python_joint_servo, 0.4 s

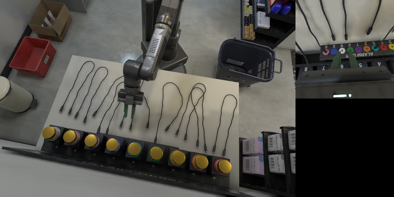R joints 47 22 83 13 31 -17, 440 -469 93, 56 -44 -70, 62 78 0, 21. Torso joints 255. Base. Camera 662 -495 882, -30 17 -94, 47 88 1
arm.servo_j([0.826, 0.378, 1.446, 0.222, 0.540, -0.301])
arm.gripper.move(0.021)
torso.move(0.255)
base.move(0.000, 0.000, 0.000)

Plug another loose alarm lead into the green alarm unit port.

arm.servo_j([0.802, 0.410, 1.450, 0.205, 0.500, -0.273])
